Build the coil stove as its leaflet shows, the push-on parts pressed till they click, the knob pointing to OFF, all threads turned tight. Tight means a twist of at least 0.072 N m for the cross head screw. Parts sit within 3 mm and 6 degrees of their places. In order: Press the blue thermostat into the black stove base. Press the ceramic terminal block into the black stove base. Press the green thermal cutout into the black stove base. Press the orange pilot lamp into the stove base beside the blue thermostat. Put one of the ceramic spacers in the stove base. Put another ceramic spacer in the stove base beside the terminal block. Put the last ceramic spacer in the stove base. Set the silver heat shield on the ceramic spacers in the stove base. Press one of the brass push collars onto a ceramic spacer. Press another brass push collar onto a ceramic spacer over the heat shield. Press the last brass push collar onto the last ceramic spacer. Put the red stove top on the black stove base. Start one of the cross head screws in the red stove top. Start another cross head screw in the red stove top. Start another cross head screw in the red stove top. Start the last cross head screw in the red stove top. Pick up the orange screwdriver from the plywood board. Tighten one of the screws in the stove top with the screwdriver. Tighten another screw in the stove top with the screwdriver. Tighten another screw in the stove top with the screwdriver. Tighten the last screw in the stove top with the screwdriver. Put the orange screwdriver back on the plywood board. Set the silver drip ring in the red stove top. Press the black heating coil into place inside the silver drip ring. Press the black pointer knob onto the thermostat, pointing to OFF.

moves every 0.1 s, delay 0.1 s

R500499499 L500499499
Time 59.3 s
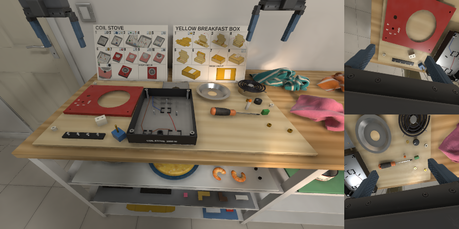C542 R581531378500600500600500499110e667496288 L410535373500600500600500499110e326501280

R501496499 L500496499
R501490499e497492505 L501490499e503490505
R500482498e497483505 L501481498e503482505
R500474498e497477505 L501473498e503476505
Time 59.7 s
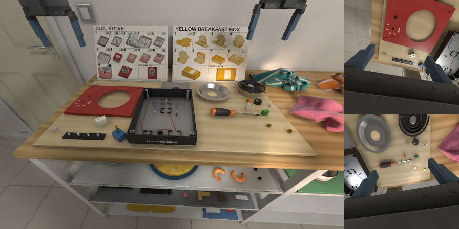C542 R581530378500600500600500499110e667495288 L410534373500600500600500499110e327501280

R500472498e497478506 L500472498e503477506
R501474499e497478506 L500473499e503476506
R500477499e497478505 L500476499e503476505
R500479499e497479505 L501478499e503477505
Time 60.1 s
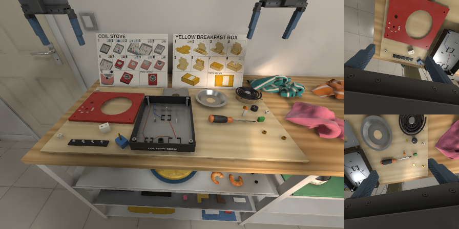C542 R581529378500600500600500499110e667495288 L410533373500600500600500499110e327501280

R500478499e497479505 L501478499e503478505
R501481499e498481505 L500482499e502480505
R501488499e498485505 L500488498e501484505
hold
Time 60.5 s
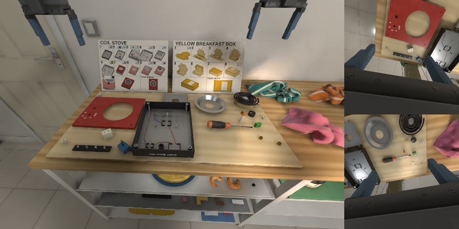C542 R581531378500600500600500499110e667496288 L410534373500600500600500499110e326501280

hold
hold
hold
hold
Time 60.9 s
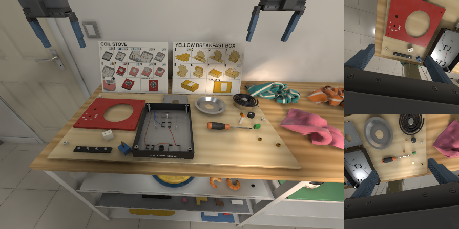C542 R581531378500600500600500499110e667496288 L410535373500600500600500499110e326501280

L501498499
R500498498 L503499499500499499500
L506500499500498497500
L509501499500497495500
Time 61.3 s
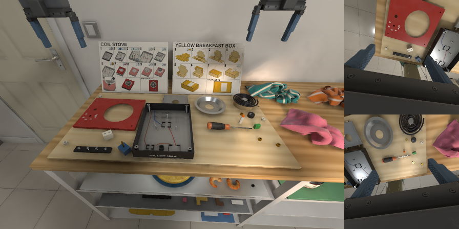C542 R581531378500600500600500499110e667496288 L411535373502600500600498500110e326502281

L513502499500496493500
L517502498500494492500
L521502498500493490500
L525502497499491487500
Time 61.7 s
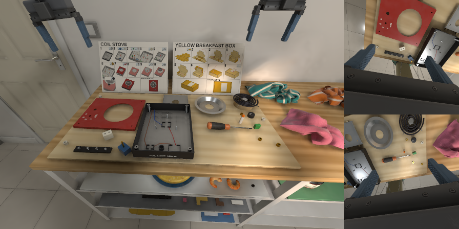C542 R581531378500600500600500499110e667496288 L418537373513599500599487508110e326504281

L528501497498489485500
L530500497497488484500
L533498497495487482500
L535496496493485480500
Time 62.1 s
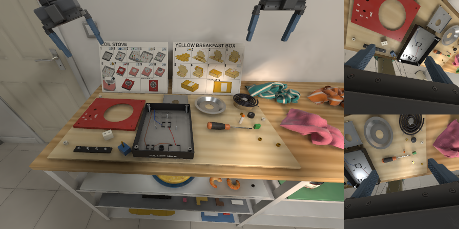C542 R581531378500600500600500499110e667496288 L430537372536593500590466525110e324508282

L536492496492483479500
L537489496490481477500
L537485497487481476500
L535481498484480475500
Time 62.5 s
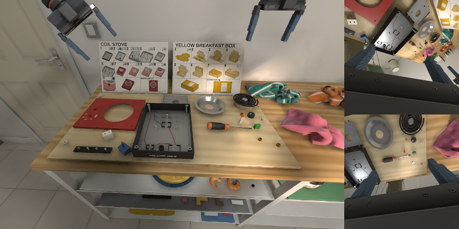C542 R581531378500600500600500499110e667496288 L445534371563578500566447553110e323513283

L534477499481479473500
L531473501478477472500
L527470503475477472500
L522467506472478471500e496519505
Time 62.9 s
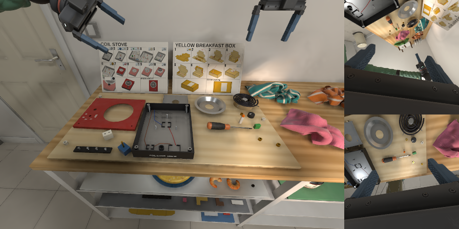C542 R581531378500600500600500499110e667496288 L458523372587549505522451584110e321518283

L516467509469478470500
L509467513466478469500
L503467517464479468500
L497469521461480467500e495521502
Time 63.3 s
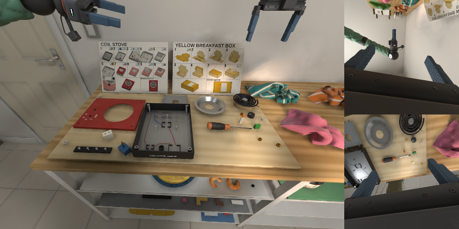C542 R581531378500600500600500499110e667496288 L463510378597513520481497598110e319525282

L491474523460481467500e496520502
L486478525458482466500e497518502
L482482526459483466500e498515502
L480487526458483466500e499515504
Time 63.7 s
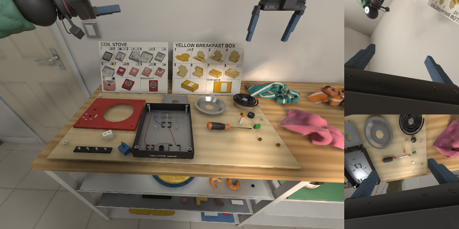C542 R581531378500600500600500499110e667496288 L457501389588487545472563573110e317531280

L480493525459484467500e500514506
L480498523460485467500e501511507
L481507521458485467500e502509508
L481513518459485468500e503507509
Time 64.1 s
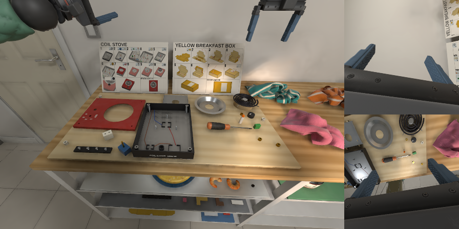C542 R581531378500600500600500499110e667496288 L449501399568485572502598519110e316535281

L483520513461485470500e503505509
L485526507462485471500
L486531502463485474500
L487536497463484476500
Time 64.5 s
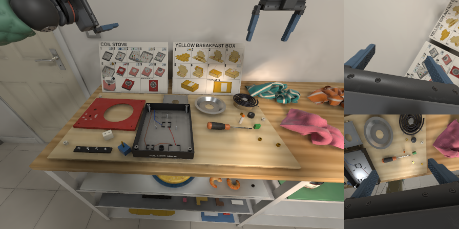C542 R581531378500600500600500499110e667496288 L442512403548506588544585470110e316537282

L489540490463483478500e503503509
L491541484465483480500e504505510
L492541478466483483500e504503509
L493540473467483485500e503503508
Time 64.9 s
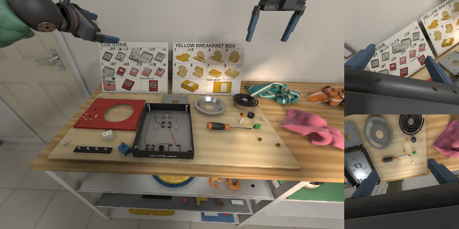C542 R581531378500600500600500499110e667496288 L437530398533540586575545451110e317538283

L494538469468483488500e502503508
L494535466470484490500e503504508
L494533463472484493500e503504508
L494528461473485495500e503501507
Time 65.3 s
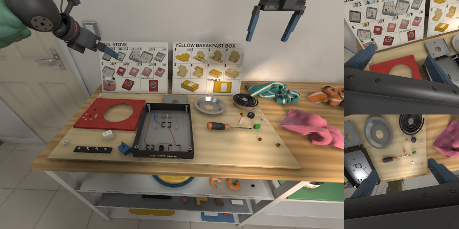C542 R581531378500600500600500499110e667496288 L434546384523569568590511459110e317540285

L494524461475486497500e502503507
L494520462477486498500e502503507
L494517463480487500500e502504507
L493513464482489501500
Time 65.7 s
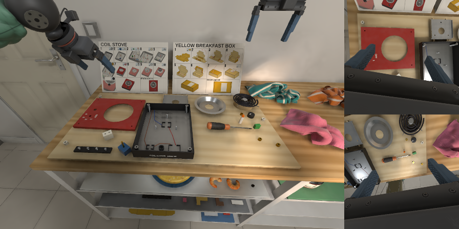C542 R581531378500600500600500499110e667496288 L432556368514588546597497477110e317541286

L493510467483490502500
L493508470485491503500
L494506472487493503500e503504507
L494504476489494503500
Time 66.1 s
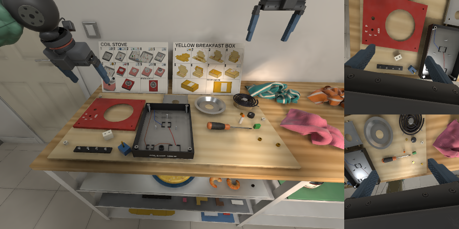C542 R581531378500600500600500499110e667496288 L429560356506596527599497491110e317541286

L495502479490495503500
L496501483492496502500
L497500486494497502500
L498500490496497502500
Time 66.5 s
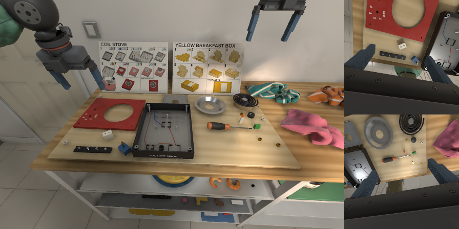C542 R581531378500600500600500499110e667496288 L427561348501599516600499497110e318541286

hold
L500499498
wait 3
L500498498
L501497498
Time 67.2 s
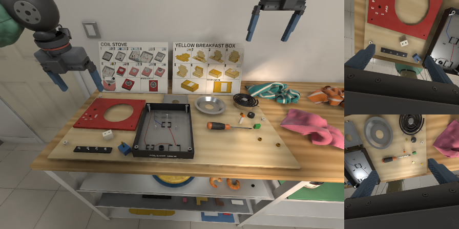C542 R581531378500600500600500499110e667496288 L427561347500599514600500499110e318541286

L501497498
hold
hold
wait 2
R497499499500501502500
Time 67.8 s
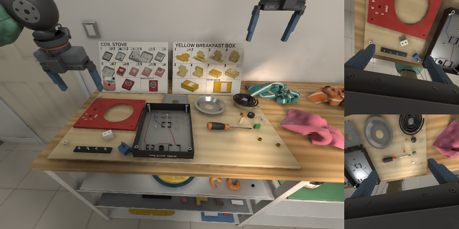C542 R581531378500600500600500499110e667496288 L427561347500599514600500499110e318541287

R494500499500502504500
R491501498500504505500
R487501498500505507500
R483501498500506509500e499503505
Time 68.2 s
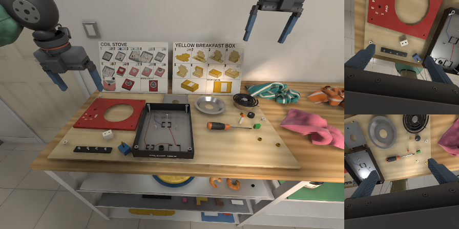C542 R577532378493600500600507494110e668497288 L427561347500599514600500499110e318541287

R480501498500507511500e500503504
R477500498499509513500e500505505
R474499497498511515500e501507505
R471498497497512517500e501508505
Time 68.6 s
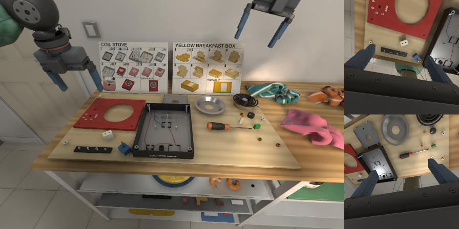C542 R567533378475597500595524481110e669499288 L427561347500599514600500499110e318541287

R469496497496513519500e502509505
R468494498494515520500e502510506
R467490498492516521500e502510506
R466486498490518523500e502511505
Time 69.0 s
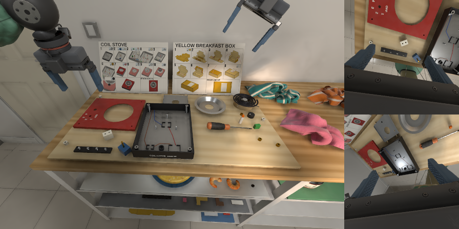C542 R553531377450586500579546459110e670502289 L427561347500599514600500499110e318541287

R466482498488519524500e503512504
R467478499486520525500e504513504
R469475501483521527500e504514505
R473472503480522528500e504514504
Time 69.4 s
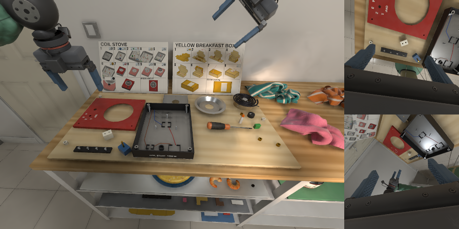C542 R540522378423564504544557430110e672507289 L427561347500599514600500499110e318541287

R476468506477523529500
R481466509475522529500
R487465512473522530500
R493466516470522532500
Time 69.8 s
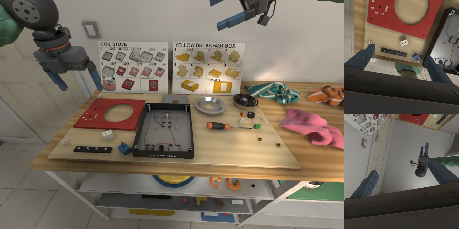C542 R531509382406531515497534406110e674511288 L427561347500599514600500499110e318541287

R500468519467521532500
R507469522465521533500
R513474524465520533500
R518479526463520534500
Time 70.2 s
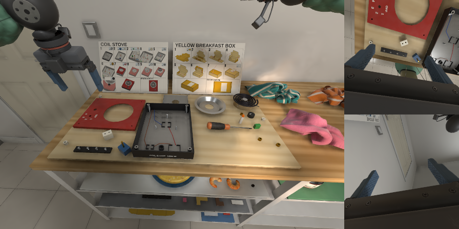C542 R533497391407499537465476409110e677517287 L427561347500599514600500499110e318541287

R522485527462519534500
R526491527461518536500
R527498524462517535500
R529506522461517536500e503517504
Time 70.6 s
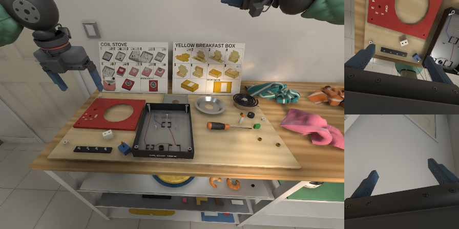C542 R543494403425485564473418449110e679522286 L427561347500599514600500499110e318541287

R528512518461516536500
R526520512461516535500
R524526507461516534500
R522532500462516532500
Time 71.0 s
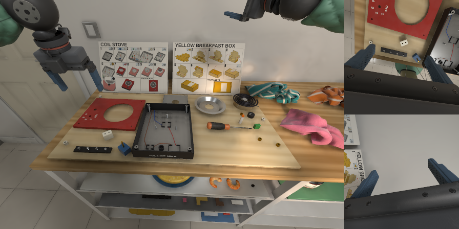C542 R554502409448496585516402505110e681527286 L427561347500599514600500499110e318541287

R520538495462517531500e500512505
R517541489463517528500e500512505
R515544483464518525500e500511505
R513545476465518523500e500508503
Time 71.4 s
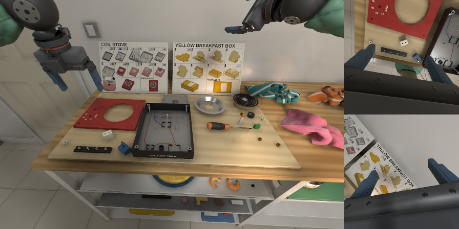C542 R562519405466526590559432543110e682532285 L427561347500599514600500499110e318541287

R512545470466519520500e500507503
R511544466467519517500e500509504
R509539463469518514500e500508504
R508537460471517512500e500506502
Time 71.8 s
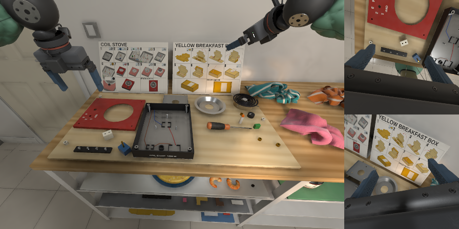C542 R566538392477559577585473546110e683536285 L427561347500599514600500499110e318541287

R508534457472517509500e500505502
R508529456474516506500e499507504
R508524458476515504500e499508505
R508521459478514503500e499505503
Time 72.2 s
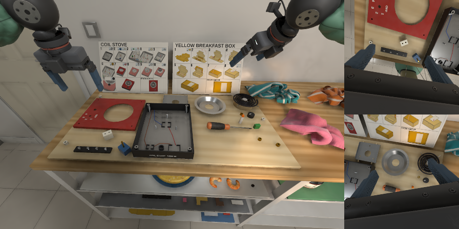C542 R570552374486583554596497529110e684538284 L427561347500599514600500499110e318541287

R508516461480513501500e500505503
R508513462482512500500e499504503
R507511465484510499500e498504504
R507508468486509498500e498503504
